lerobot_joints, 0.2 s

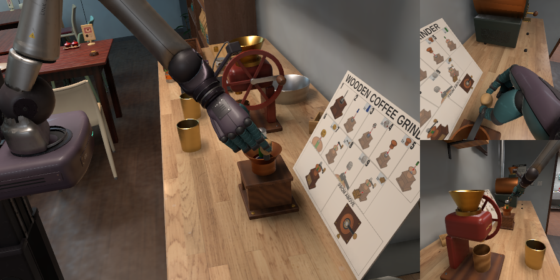R joints -9 27 -17 118 87 -27 1, 552 -144 1120, 59 1 -81, 2 -100 0, 14, tips 16 25 124, 15 65 126, 6 44 74, -10 40 66, -22 39 59. Torso joints 833. Base. Camera 389 -912 1555, 6 88 -47, 98 -13 -12
{"j1.pos": -8.9, "j2.pos": 26.8, "j3.pos": -16.7, "j4.pos": 118.4, "j5.pos": 87.4, "j6.pos": -26.9, "j7.pos": 1.4, "grip.pos": 15, "thumb_x.pos": 15.6, "thumb_y.pos": 25.0, "thumb_z.pos": 124.4, "index_x.pos": 15.4, "index_y.pos": 64.7, "index_z.pos": 125.8, "middle_x.pos": 6.5, "middle_y.pos": 43.6, "middle_z.pos": 74.0, "ring_x.pos": -9.9, "ring_y.pos": 40.0, "ring_z.pos": 66.1, "little_x.pos": -21.7, "little_y.pos": 39.1, "little_z.pos": 59.3, "t1.pos": 833.4, "forward.pos": 0.0, "left.pos": 0.0, "turn_left.pos": 0.0}

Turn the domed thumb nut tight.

{"j1.pos": -8.9, "j2.pos": 26.8, "j3.pos": -16.7, "j4.pos": 118.4, "j5.pos": 87.4, "j6.pos": -26.9, "j7.pos": 1.5, "grip.pos": 0, "thumb_x.pos": 15.0, "thumb_y.pos": 30.1, "thumb_z.pos": 124.4, "index_x.pos": 15.4, "index_y.pos": 60.5, "index_z.pos": 125.7, "middle_x.pos": 6.4, "middle_y.pos": 43.7, "middle_z.pos": 73.5, "ring_x.pos": -9.9, "ring_y.pos": 40.1, "ring_z.pos": 66.1, "little_x.pos": -21.5, "little_y.pos": 39.1, "little_z.pos": 59.3, "t1.pos": 833.4, "forward.pos": -0.1, "left.pos": 0.1, "turn_left.pos": 0.0}
